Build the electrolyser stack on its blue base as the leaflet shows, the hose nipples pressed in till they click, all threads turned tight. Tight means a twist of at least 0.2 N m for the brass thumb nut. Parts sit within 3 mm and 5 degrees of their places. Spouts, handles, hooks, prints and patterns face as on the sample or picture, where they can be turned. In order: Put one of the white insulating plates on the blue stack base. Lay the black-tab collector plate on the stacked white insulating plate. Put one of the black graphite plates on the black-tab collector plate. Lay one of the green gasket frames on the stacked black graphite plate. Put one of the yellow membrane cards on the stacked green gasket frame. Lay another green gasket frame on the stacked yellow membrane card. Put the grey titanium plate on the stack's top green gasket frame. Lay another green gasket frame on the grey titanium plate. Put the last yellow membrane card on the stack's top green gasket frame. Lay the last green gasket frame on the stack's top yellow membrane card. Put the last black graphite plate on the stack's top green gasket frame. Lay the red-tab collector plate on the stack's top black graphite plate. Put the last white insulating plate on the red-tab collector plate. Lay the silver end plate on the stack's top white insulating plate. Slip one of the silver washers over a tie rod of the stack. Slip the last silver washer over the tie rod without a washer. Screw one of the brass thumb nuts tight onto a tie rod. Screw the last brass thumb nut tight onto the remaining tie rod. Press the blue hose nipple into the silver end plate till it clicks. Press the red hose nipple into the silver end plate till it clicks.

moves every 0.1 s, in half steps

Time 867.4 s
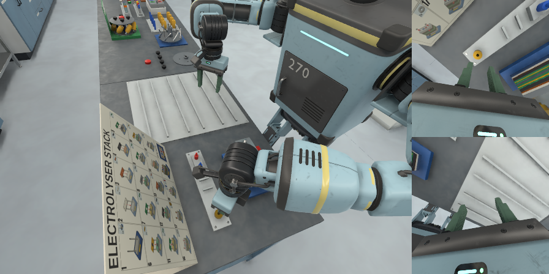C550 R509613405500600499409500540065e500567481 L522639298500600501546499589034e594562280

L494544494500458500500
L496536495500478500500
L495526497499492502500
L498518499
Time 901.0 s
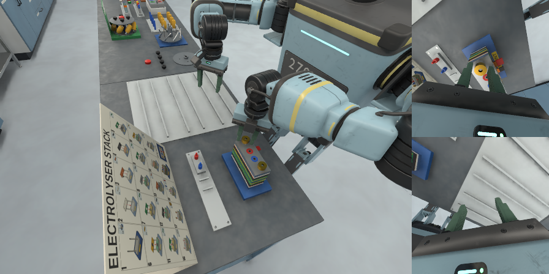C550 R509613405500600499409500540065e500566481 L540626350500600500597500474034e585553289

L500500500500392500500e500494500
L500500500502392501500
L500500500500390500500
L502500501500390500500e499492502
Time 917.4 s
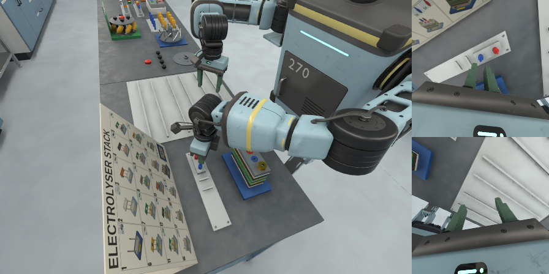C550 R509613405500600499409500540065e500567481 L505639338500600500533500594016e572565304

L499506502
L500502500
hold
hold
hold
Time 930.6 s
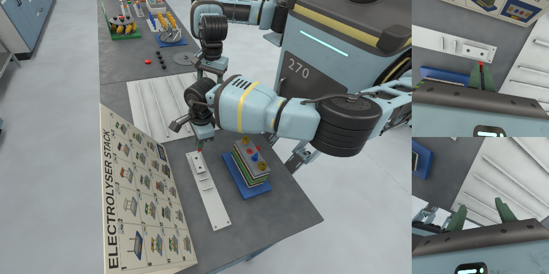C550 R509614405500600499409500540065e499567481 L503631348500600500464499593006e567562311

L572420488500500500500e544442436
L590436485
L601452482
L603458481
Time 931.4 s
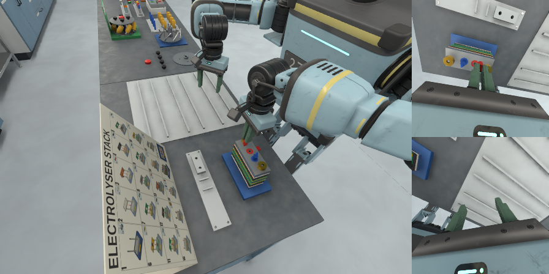C550 R510614405500600499409500540065e500567481 L539615342500600501464499593006e590547286

L536510493
L523514497
L511514497
L504512500
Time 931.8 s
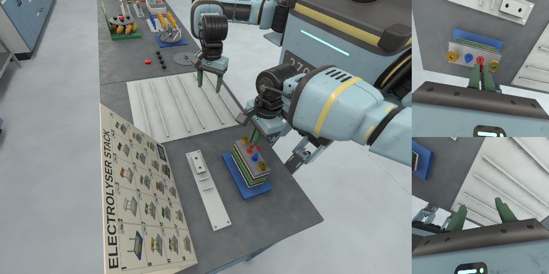C550 R510614405500600499409500540065e500567481 L543617341500600501464499593006e593548283

L502508501
hold
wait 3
L498502499
L498506499
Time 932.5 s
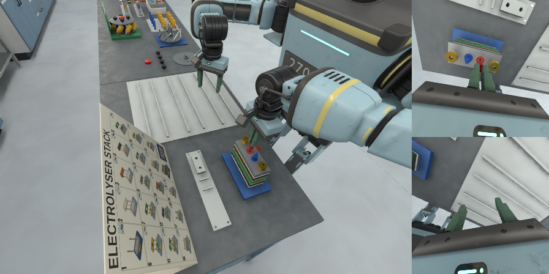C550 R510614405500600499409500540065e500567481 L543618341500600501464499593006e593549283

L498510499
L498510499
L498510499
L500508500
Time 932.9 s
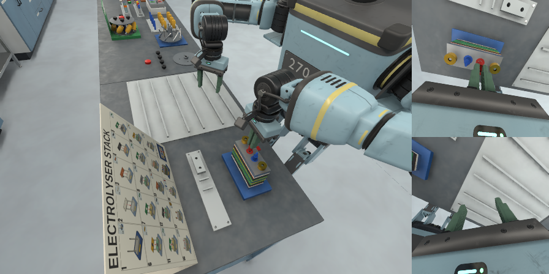C550 R510614405500600499409500540065e500567481 L543620341500600501464499593006e593550283

L500508500
L500508500
L500508500
L500506500
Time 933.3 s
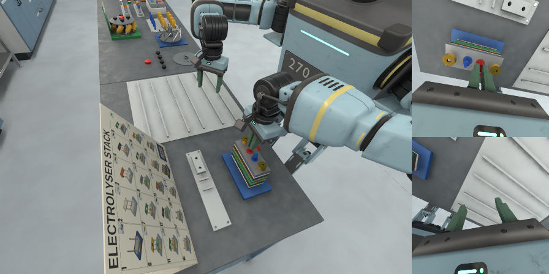C550 R510614405500600499409500540065e500567481 L543622341500600501464499593006e592551283

L500502500499500502500
hold
hold
hold
L500504500
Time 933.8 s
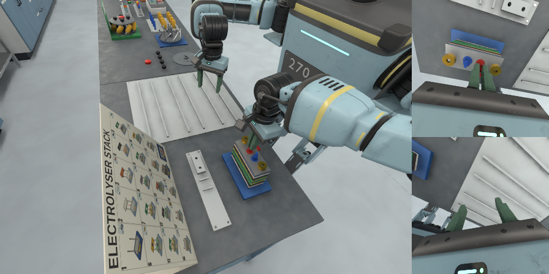C550 R510614405500600499409500540065e500567481 L543622341500600500464499593006e592551283

L500510500
L500514500
L500516500
L500520500
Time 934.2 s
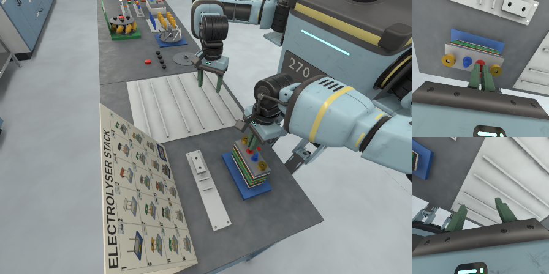C550 R510614405500600499409500540065e500567481 L543623341499600500464499593006e592551283

L500524500
L500530500
L500534500
L498538499
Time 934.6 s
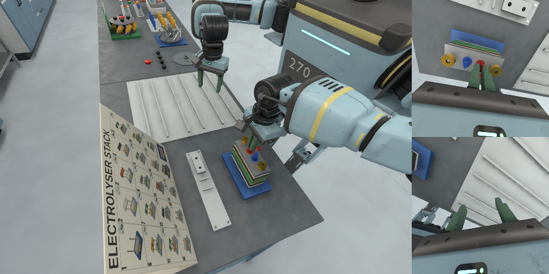C550 R510614405500600499409500540065e500567481 L543623341499600500464500593006e592552283

L498542499
L500542500e492516502
R497502498 L497502498
L498502499
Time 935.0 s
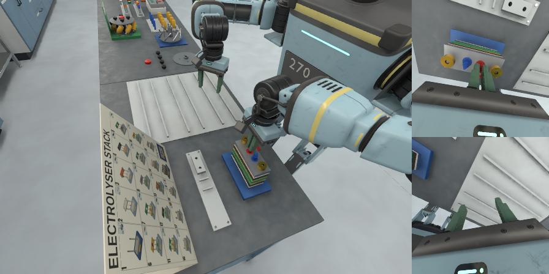C550 R510615405500600500409500540065e500567481 L543624341500600500464500593006e592552283

hold
hold
hold
hold
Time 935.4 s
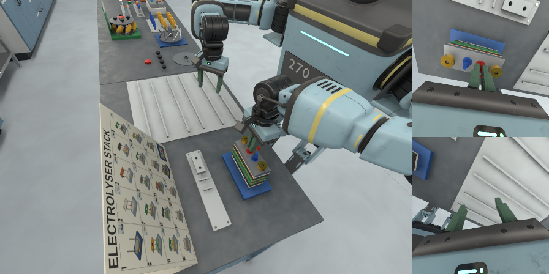C550 R510614405500600499409500540065e500567481 L543624341500600500464499593006e592552283

L499498502
L499496502
hold
hold
hold
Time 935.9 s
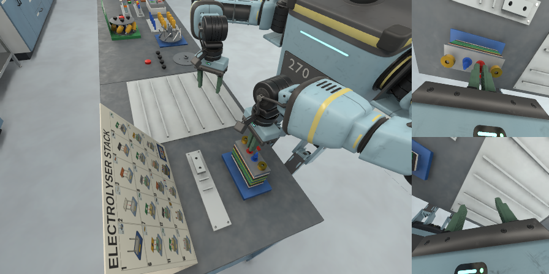C550 R510614404500600499409500540065e499567481 L543624341500600500464500593006e592552283

hold
hold
L500500500
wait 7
L500500500500500500512
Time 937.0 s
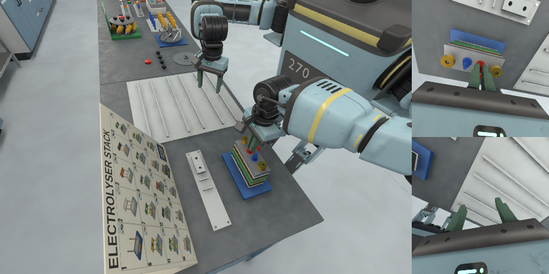C550 R510614405500600499409500540065e500567481 L543624341500600500464499593006e592552283

hold
hold
hold
L500498500
L500484500
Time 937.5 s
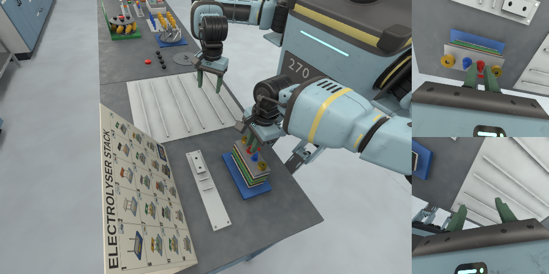C550 R510614405500600499409500540065e500567481 L543623341500600500464499593018e592552283

L501468498
L505450491
L510440478
L518444453
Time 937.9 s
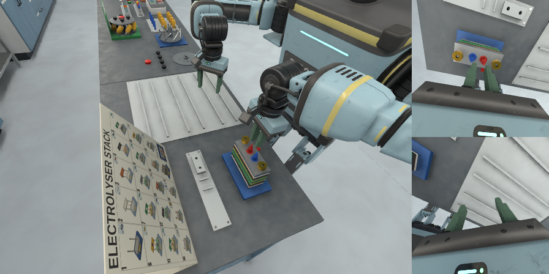C550 R510614405500600499409500540065e500567481 L545612338499600500464499593018e595547282

L526456432
L530468425e567488468
L527474434
L519482451
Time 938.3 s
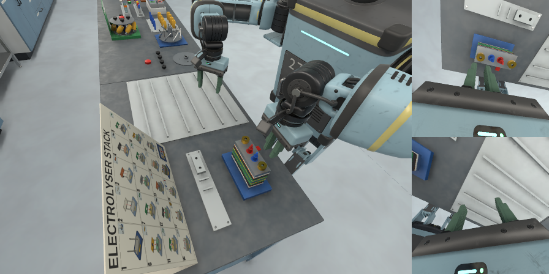C550 R510614404500600499409500540065e500567481 L550605323499600501464499593018e609544275

L511490469
L505496484
hold
L500500500
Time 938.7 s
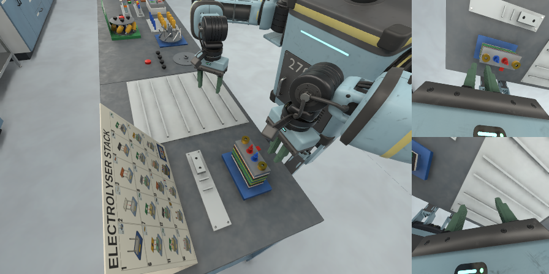C550 R510614405500600499409500540065e500567481 L551605320499600501464499593018e613545273

hold
hold
hold
hold
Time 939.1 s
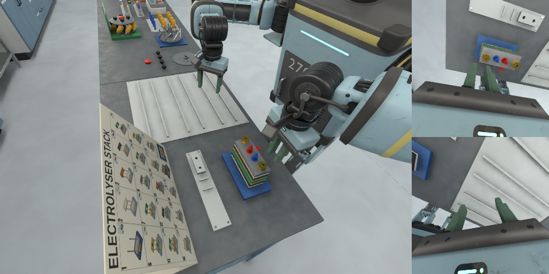C550 R510614405500600499409500540065e500567481 L551605320499600501464499593018e613545273

hold
hold
hold
hold
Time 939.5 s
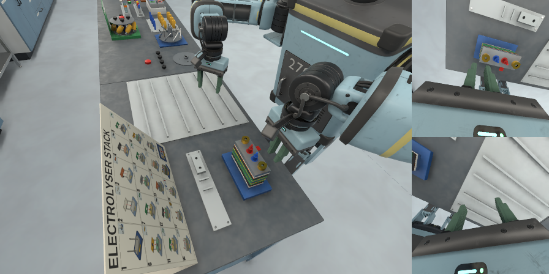C550 R510614405500600499409500540065e500567481 L551605320499600500464499593018e613545273

done
